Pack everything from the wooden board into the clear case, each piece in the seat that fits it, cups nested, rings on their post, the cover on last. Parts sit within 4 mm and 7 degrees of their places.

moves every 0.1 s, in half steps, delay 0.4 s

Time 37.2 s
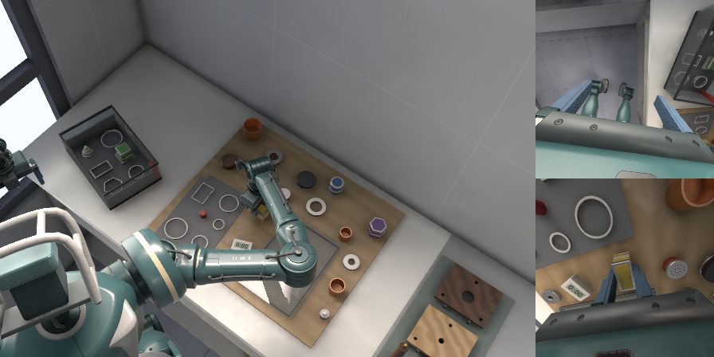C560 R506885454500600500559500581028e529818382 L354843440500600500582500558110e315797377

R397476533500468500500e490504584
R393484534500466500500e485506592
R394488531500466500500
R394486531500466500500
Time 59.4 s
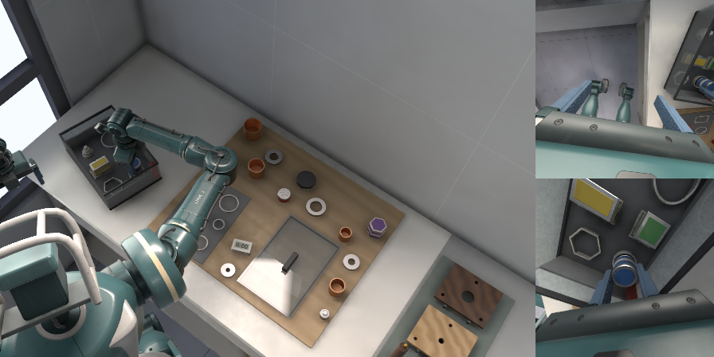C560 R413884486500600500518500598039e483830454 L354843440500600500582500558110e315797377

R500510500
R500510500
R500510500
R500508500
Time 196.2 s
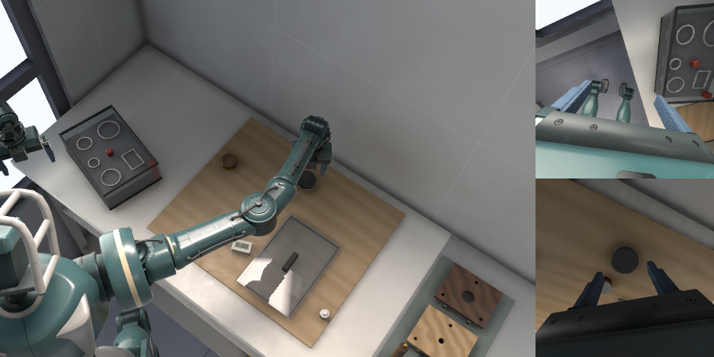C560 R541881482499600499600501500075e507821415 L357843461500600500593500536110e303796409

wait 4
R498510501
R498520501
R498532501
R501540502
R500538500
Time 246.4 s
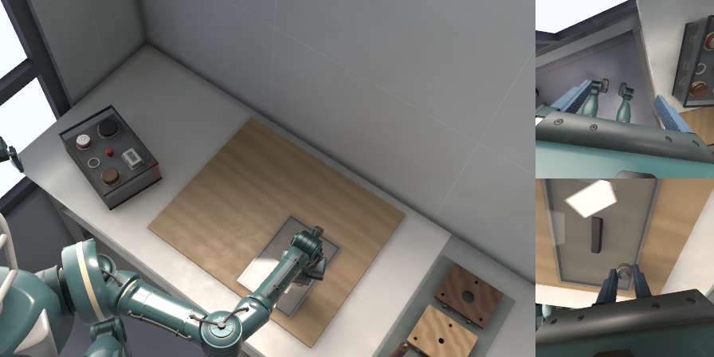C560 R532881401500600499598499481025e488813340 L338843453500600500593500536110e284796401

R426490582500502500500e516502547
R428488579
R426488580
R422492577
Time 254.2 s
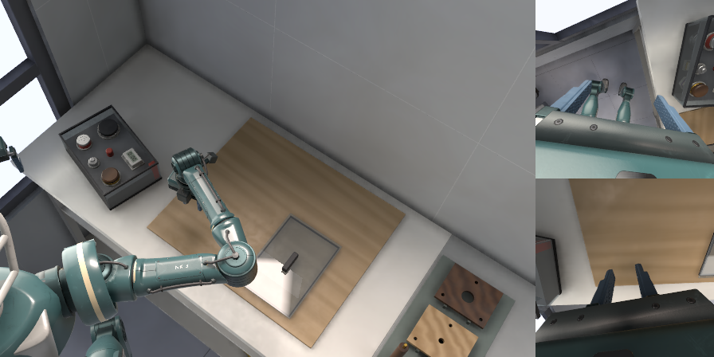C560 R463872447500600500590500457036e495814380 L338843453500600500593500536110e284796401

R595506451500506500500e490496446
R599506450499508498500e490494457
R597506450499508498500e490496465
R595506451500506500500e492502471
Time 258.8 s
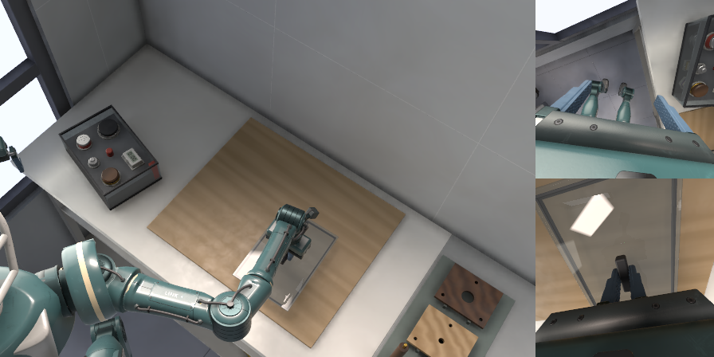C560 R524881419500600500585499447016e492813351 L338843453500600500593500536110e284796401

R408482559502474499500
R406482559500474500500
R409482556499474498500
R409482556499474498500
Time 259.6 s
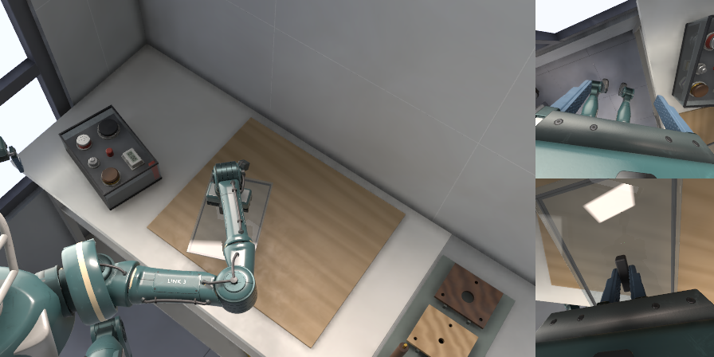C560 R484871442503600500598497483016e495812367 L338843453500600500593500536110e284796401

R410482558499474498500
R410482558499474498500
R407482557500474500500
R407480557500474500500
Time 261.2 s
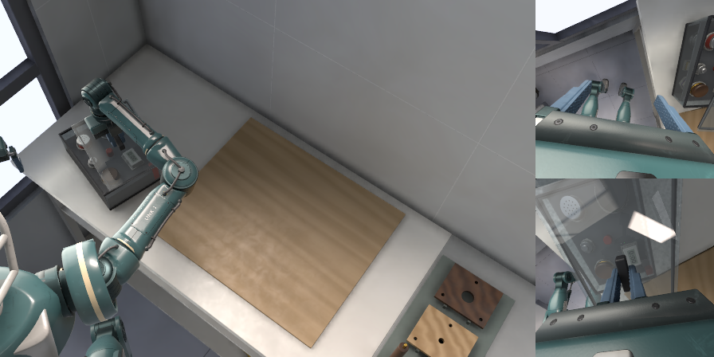C560 R404857491507600501581494558016e456820441 L338843453500600500593500536110e284796401

hold
hold
hold
hold
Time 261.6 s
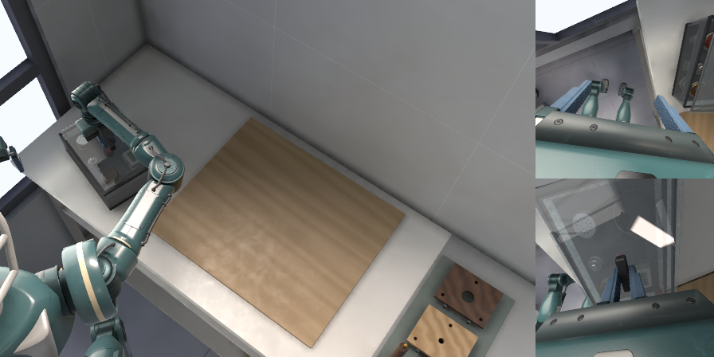C560 R397868495507600502577494564016e450824444 L338843453500600500593500536110e284796401

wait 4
R497498499
R494498500
R490498501
R490498501
R492500501
R494500500
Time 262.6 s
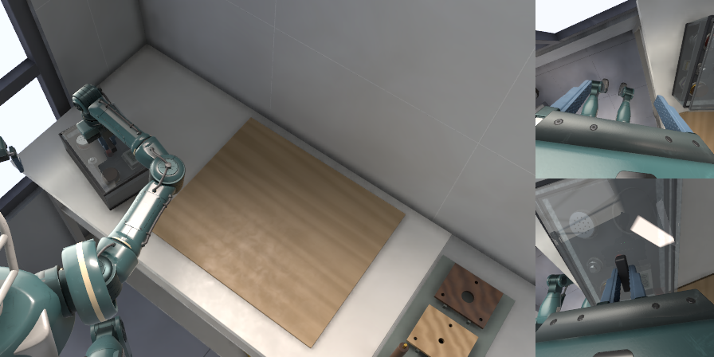C560 R397869495507600502577494564016e450825444 L338843453500600500593500536110e284796401

R494500500499500503500
R496504499499500504500
R500506500500500506500
R502508499499500509500
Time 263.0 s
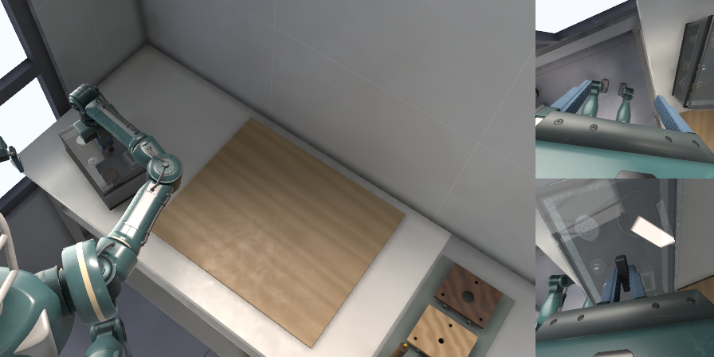C560 R395869495507600502577494564016e448825445 L338843453500600500593500536110e284796401

R502508499
R502508499
R502506499
hold
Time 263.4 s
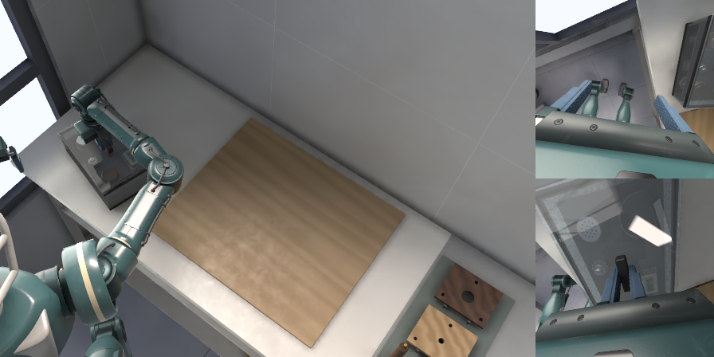C560 R394870495503600501577497564016e449826444 L338843453500600500593500536110e284796401

hold
R500502500500500500513
hold
hold
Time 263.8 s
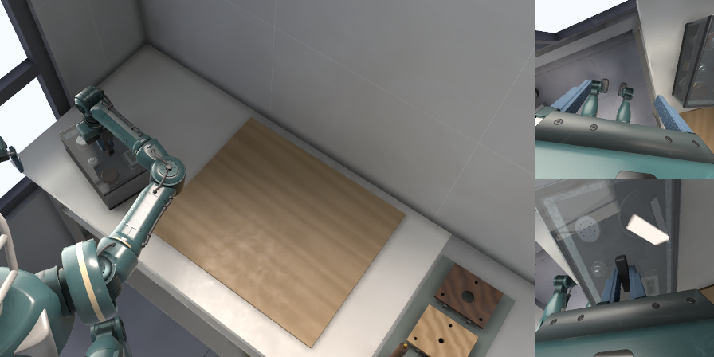C560 R394871495501600501577499564016e450827444 L338843453500600500593500536110e284796401

hold
hold
hold
R497490499
R497476499500500500540
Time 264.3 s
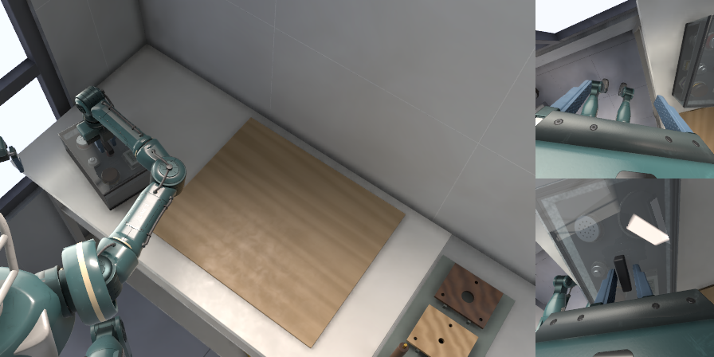C560 R395871495500600501577499564028e450827444 L338843453500600500593500536110e284796401

R500452500500500500540
R503434495500500500540
R504426480500500500540
R507426464500500500532e519468494
R511438450e530460483
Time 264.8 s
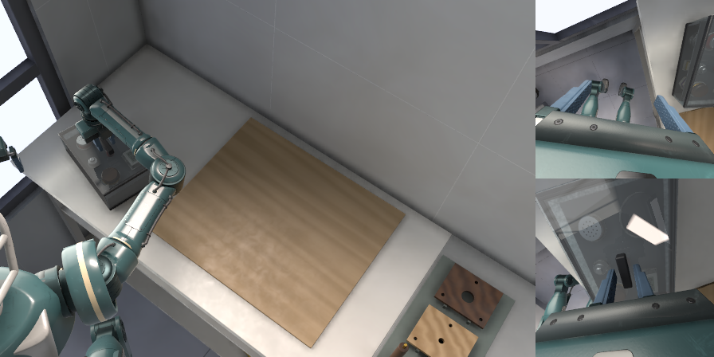C560 R394868495501600501577499564035e450826444 L338843453500600500593500536110e284796401

R511458444e534472482
R507474453e527484485
R504484469e516488490
R503492484e507492496
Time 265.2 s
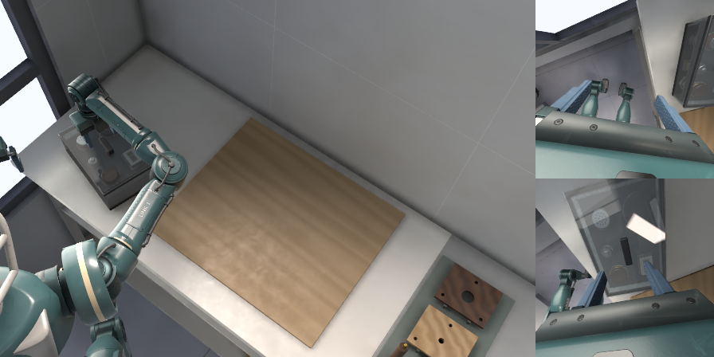C560 R396852489501600502577498564071e452820443 L338843453500600500593500536110e284796401

Re505492496
hold
hold
hold
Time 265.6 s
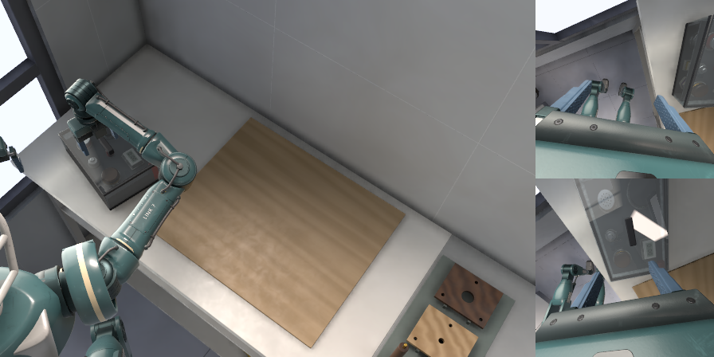C560 R397847480501600502577498564080e458815440 L338843453500600500593500536110e284796401

hold
hold
hold
hold
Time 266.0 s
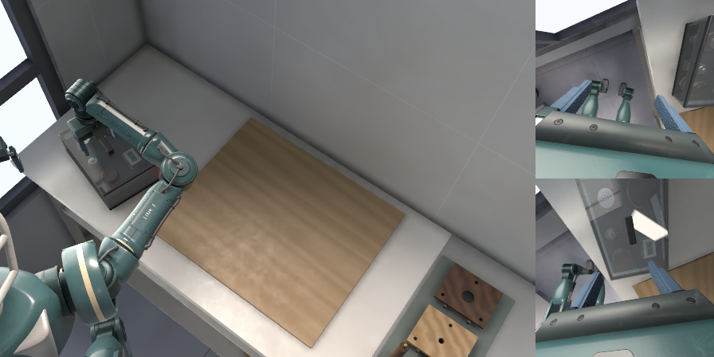C560 R398847480501600502577498564080e458814440 L338843453500600500593500536110e284796401

hold
hold
hold
hold
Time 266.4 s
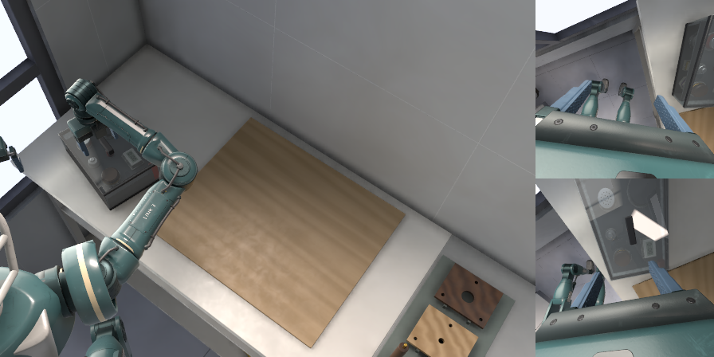C560 R398847480501600502577498564080e458814440 L338843453500600500593500536110e284796401

hold
hold
hold
hold
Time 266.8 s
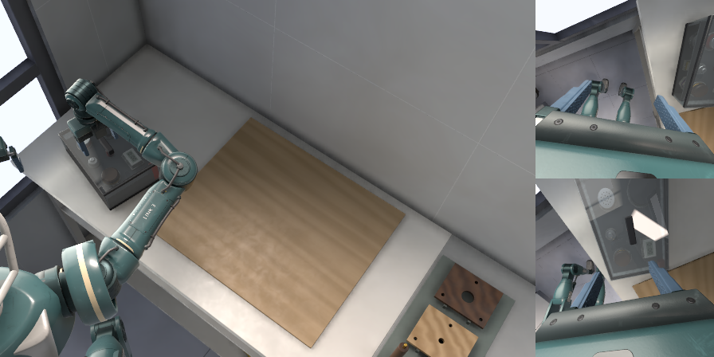C560 R398847480501600502577498564080e458814440 L338843453500600500593500536110e284796401

done
